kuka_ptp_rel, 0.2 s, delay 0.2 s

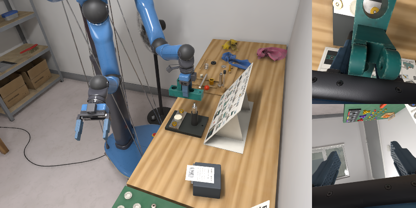R joints 63 -6 131 -8 -61 7, 280 -656 1107, 31 -85 -42, 94 34 0, 94. L joints -42 30 83 -1 -113 41, 472 -131 985, 1 1 -100, 1 100 1, 44. Torso joints 749. Base. Camera 802 -1102 1717, -37 70 -61, 91 40 -10

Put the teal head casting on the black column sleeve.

R: PTP_REL {A1 0.02, A2 -0.13, A3 0.25, A4 0.03, A5 -0.06, A6 -0.02}
L: PTP_REL {A1 -0.32, A2 2.45, A3 -4.46, A4 -0.01, A5 2.13, A6 0.81}
L: GRIP(33.7)
